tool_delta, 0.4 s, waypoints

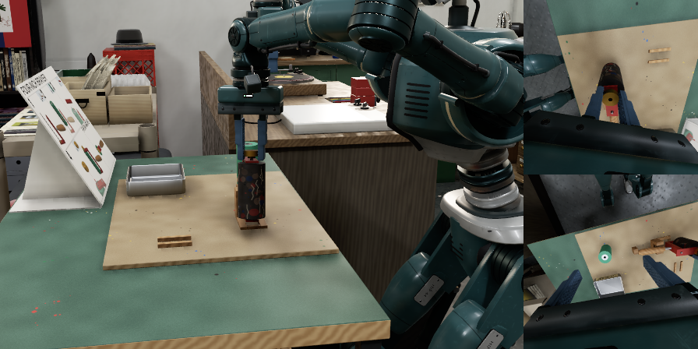R 12 136 1423, 0 100 0, 15 0 -99, 110. L -22 269 1147, 0 100 -4, -99 0 17, 26. Base. Camera 427, 0 26 97, 100 1 0

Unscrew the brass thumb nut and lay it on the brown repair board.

R500500500 L495501500501498498490 B500500500
